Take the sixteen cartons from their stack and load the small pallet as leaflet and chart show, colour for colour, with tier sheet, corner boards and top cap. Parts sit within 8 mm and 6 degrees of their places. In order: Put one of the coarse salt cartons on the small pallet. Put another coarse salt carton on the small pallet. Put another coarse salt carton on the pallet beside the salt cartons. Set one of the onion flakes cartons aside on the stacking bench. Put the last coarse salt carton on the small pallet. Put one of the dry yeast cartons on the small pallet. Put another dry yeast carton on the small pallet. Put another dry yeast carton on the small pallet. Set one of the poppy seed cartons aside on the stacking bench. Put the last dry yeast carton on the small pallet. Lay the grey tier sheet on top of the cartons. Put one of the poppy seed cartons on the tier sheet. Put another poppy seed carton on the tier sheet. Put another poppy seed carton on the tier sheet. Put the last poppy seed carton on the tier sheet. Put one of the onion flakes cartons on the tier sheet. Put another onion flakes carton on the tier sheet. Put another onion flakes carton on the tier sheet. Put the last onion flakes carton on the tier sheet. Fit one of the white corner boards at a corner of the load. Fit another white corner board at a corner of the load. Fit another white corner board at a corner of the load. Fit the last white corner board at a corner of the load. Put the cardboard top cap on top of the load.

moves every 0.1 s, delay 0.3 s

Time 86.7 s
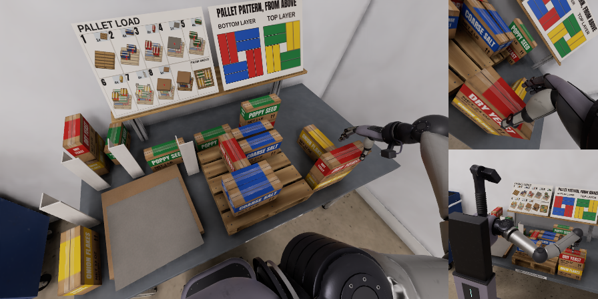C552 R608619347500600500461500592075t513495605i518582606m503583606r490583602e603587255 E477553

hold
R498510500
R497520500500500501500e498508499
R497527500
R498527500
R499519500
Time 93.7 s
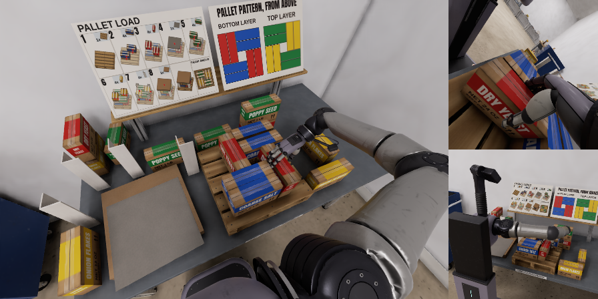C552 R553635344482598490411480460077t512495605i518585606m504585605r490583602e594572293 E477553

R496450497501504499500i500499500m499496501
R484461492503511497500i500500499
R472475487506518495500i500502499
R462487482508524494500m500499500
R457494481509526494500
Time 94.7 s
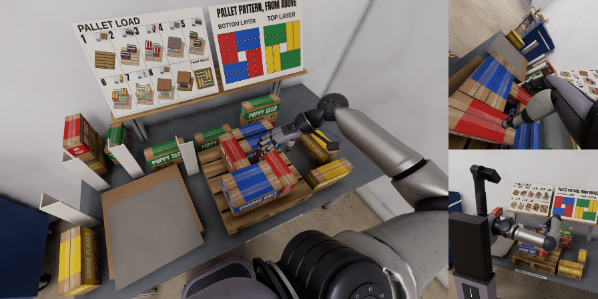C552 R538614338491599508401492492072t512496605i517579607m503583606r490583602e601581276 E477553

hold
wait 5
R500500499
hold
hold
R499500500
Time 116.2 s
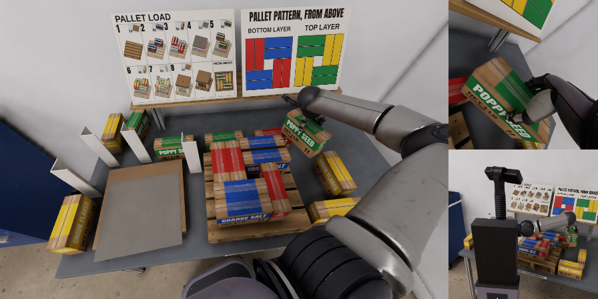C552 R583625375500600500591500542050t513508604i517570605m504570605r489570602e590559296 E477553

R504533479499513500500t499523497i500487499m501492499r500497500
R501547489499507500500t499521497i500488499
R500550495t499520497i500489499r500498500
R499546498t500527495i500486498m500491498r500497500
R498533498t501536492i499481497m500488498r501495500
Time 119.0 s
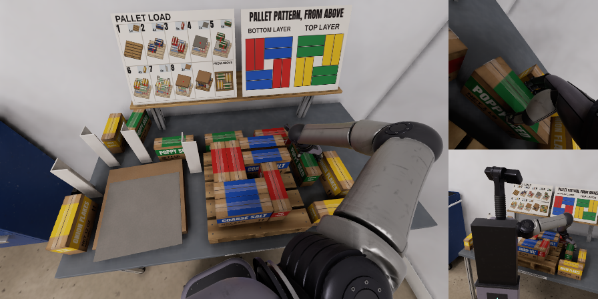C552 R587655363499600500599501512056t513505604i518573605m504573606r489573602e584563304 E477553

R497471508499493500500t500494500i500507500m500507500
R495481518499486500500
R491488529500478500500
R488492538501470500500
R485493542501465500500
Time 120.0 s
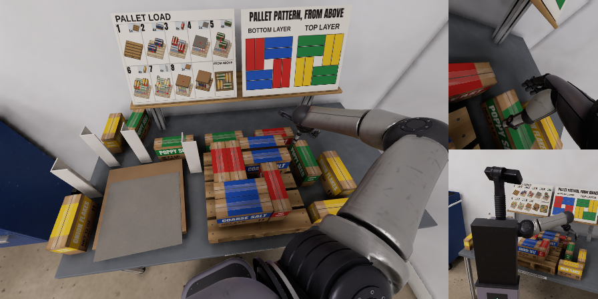C552 R581641381499600499580501560075t513496604i518583605m504583605r489583602e584559304 E477553

R475493521501460500500e500504501
R473493516501460500500
R472492512501460500500
R470497508502462500500
R469506507502464500500
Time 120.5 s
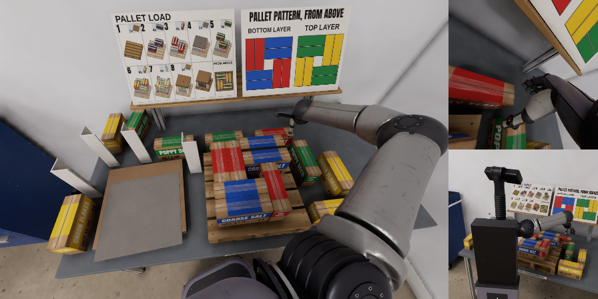C552 R571639391499600499535501593075t513496604i518583605m504583605r489583602e582560305 E477553

R471517506501471500500
R477525507501481500500
R484524506
hold
hold
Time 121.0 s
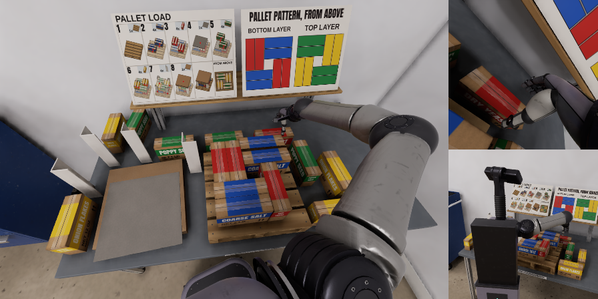C552 R560642395499600500491500600075t513496604i518583605m504583605r489583602e580562308 E477553

hold
hold
hold
R499510499500500499500
R499520499
R499527499
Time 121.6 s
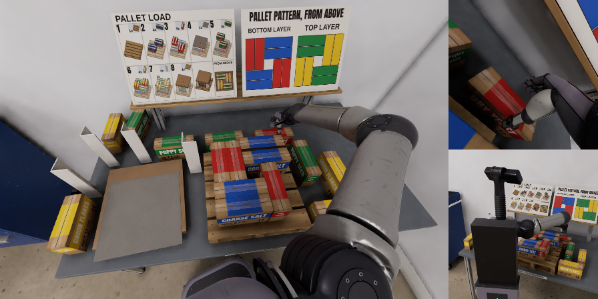C552 R558646396499600500488500599075t513496604i518583605m504583605r489583602e577564310 E477553

R499527499
R499519499
hold
hold
hold
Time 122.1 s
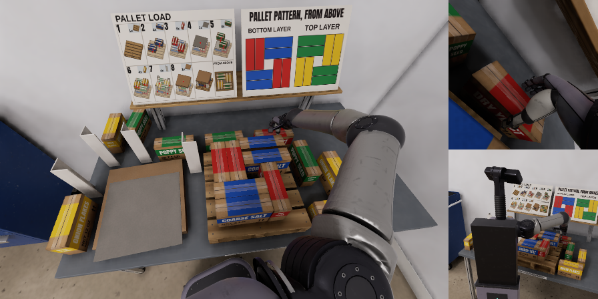C552 R558655396500600500488500599075t513496604i518583605m504583605r489583602e574568313 E477553

hold
R499500500t500508500i500492500m500492500r500492500
Rt500512500i500488500m500488500r500489500
R499500500t500511500i500489500m500488500r500489500
Rt500507500i500495500m500497500
Rt500508500i499498500m500500499r500497500
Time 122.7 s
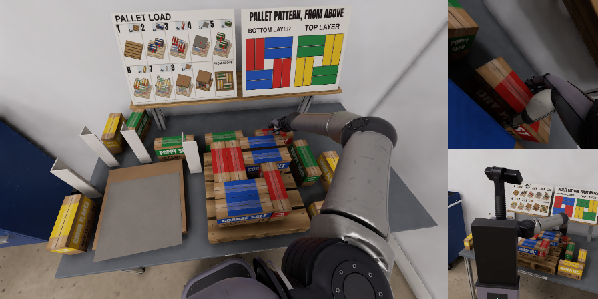C552 R558657396500600500488500599066t513500605i518578606m504578606r489579602e573569314 E477553

Rt501523498i499490500m500496499r501497500
Rt503538492i499481498m500491498r501495499
R500497499t503539490i500480497m500490498r501494499
R500484500t503540489i500477496m500487498
R500467500
R499442500e520477483
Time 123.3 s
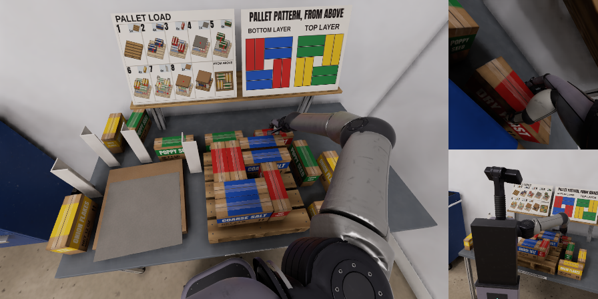C552 R558657396500600500488500599051t513507605i518571606m504571605r490571602e573569314 E477553

R499420498r500494500e526475477
R503408495500505500500t502537490i499478496m500488498
R508407492499512501500t501533492i499480497m500489498
R517421486497522502500t500530493i499482497m500490498r500495500
R524440482496532503500t500528495i500483498m500491499
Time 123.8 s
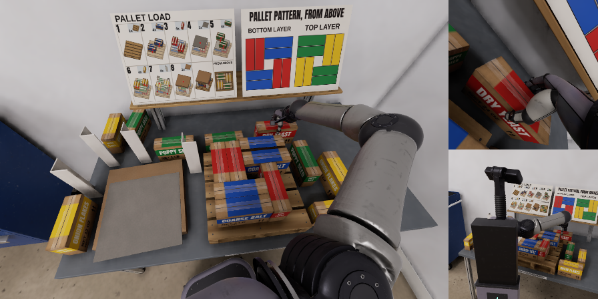C552 R559636396500600500489500599051t514508605i518571606m503571605r489571602e580561307 E477553

R530460478496538503500t499527495i500484498
R533473478496541503500t499528495e513499485
R533481477496542503500t499529494
R534484477495542503500t500531493i500482497
R533485477495542503500t500534492i500481497m501490498
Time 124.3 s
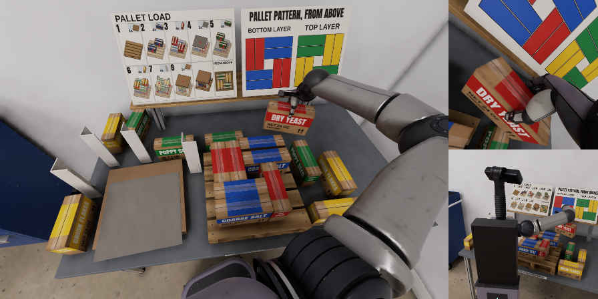C552 R568614390495600496529505596051t513507605i517571606m503571605r489571603e588555298 E477553

R533485477495542503500t501535491i500480497m501489498
R533485477496542503500
R534485477496542503500t501534492
R533485477496541502500
R531486478495539502500t500532493i500482497m500490498
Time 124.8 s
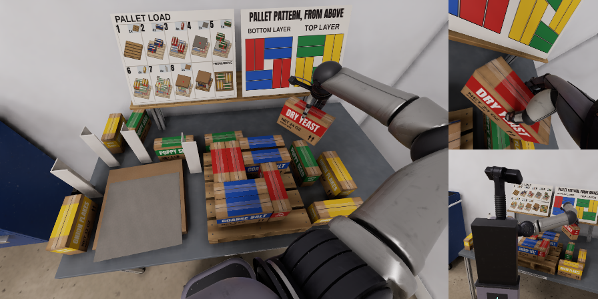C552 R581610381487599495576513564051t513507605i518571606m504571605r489571603e590555295 E477553

R525487481496533502500e498497501
R519489485497525501500t500530494i500483498m500491498
R511492490498515501500t500529494
Ri499484498r500496499
hold
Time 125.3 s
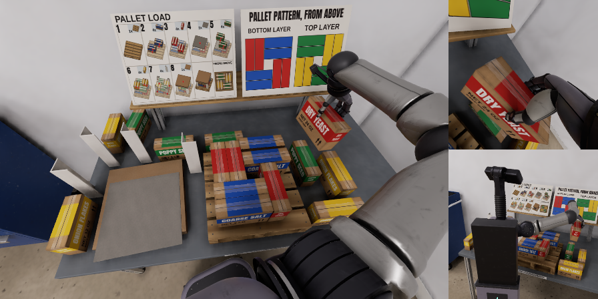C552 R593606374482598497596519519051t513507605i518571605m504571605r489571603e590554294 E477553

R499496498500501500500
hold
Rt500530494i500482498r500495500
hold
hold
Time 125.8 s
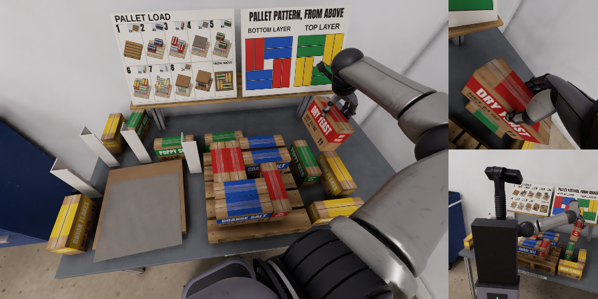C552 R594605373481598497597519513051t513507605i517571605m503571605r489571602e590554294 E477553

hold
R499496498t501532493m500490498
Ri500481497
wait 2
Rt500531493i500482497 B498503500
B493510500
B485520500
Rt500530494i500483498 B477531500
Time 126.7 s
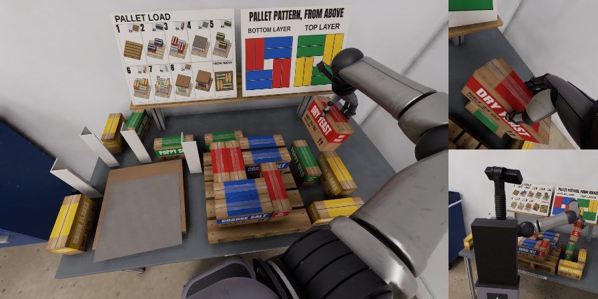C552 R594605372481598497597519513051t513507605i518571605m503571605r489571602e590554294 E477553

B470540500
B465546500
Rt500529494 B463549501
B463550501
B464548500
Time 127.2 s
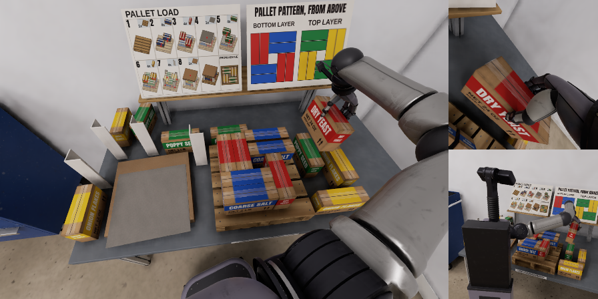C552 R594605372481598497597519513051t513507605i518571605m503571605r489571602e588554291 E477553

B467544500
B472537500
B479528500
B486518500
hold
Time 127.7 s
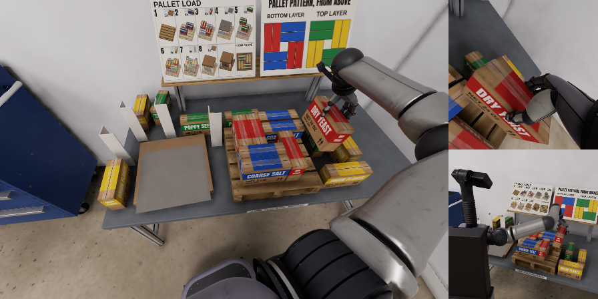C552 R594605373481598498597519513051t513507605i518571605m503571605r489571602e589554293 E477553

hold
hold
hold
hold
hold
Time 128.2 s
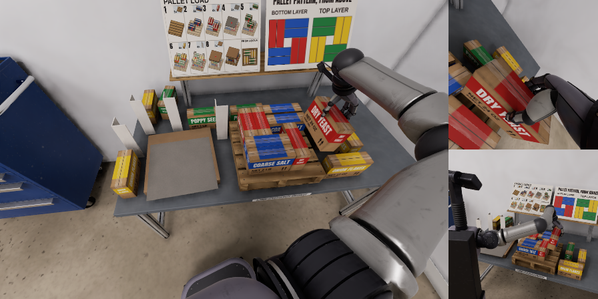C552 R594605373481598497597519513051t512507605i518571605m503571605r489571602e590554294 E477553

hold
hold
R500509498
R499522497500500501500
R500538497
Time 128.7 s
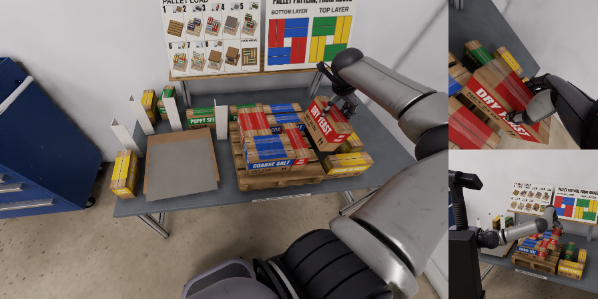C552 R594605372481598497597519513051t512507605i518571605m503571605r489571602e590554294 E477553

R500548498
R500554498501500501500
R498554499
R496547500
R493537502
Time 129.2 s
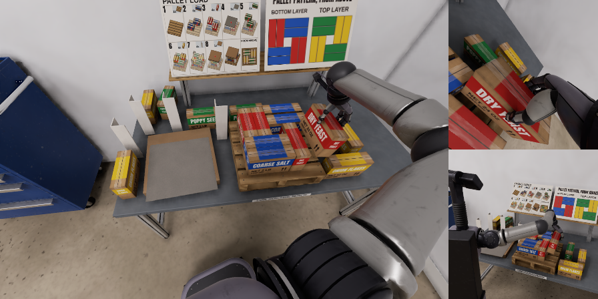C552 R594618372480598497597520513051t512507605i518571605m503571605r489571602e590558296 E477553

R492525503
R492516503
R494507502
hold
hold
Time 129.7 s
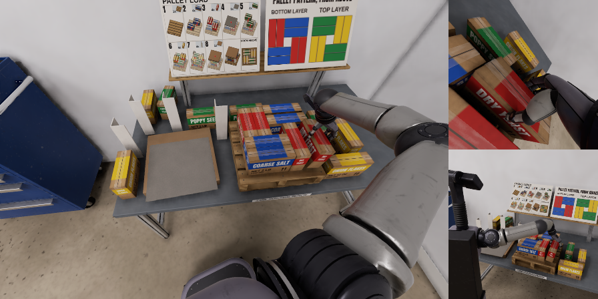C552 R592636373480598498597520513051t512507605i518571605m503571605r489571602e586559301 E477553

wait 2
R499499499t500515499i499492500m500495500r500498500
R500499500499500500500t501500500i500500501m500499500r500499500
R501495500t500499500i500501500m500501500r500502500
R502490500t500498500i501503500m500503500r500503500e502502499
R503481500t500498500i500504500m500504500r500505500
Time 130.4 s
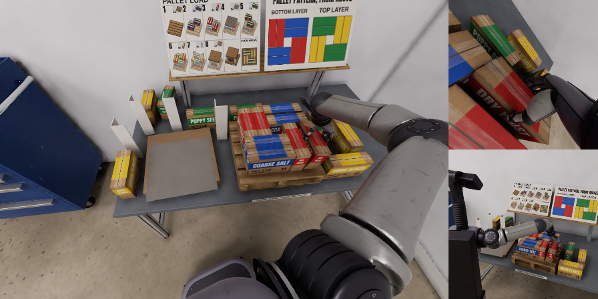C552 R591637374480598498597520513052t512507605i518571605m503571605r489572602e585559302 E477553

R504473500t500492499i500508500m500508500r500508500
R504469499t500489499i500509500m500510500r500510500
R503470499m500506500r501506500
R502479499t500498500
Ri499500500
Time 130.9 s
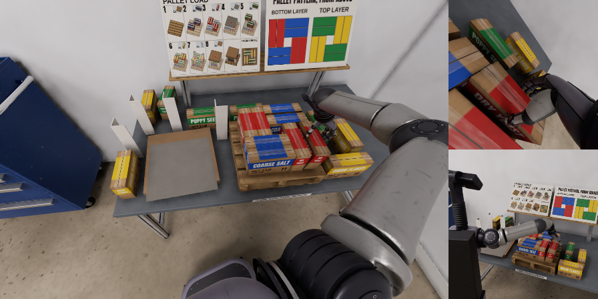C552 R593631375480598497597520513066t512499604i518578606m503578605r489579602e587558300 E477553

Rt500503501
hold
R499498499
hold
hold
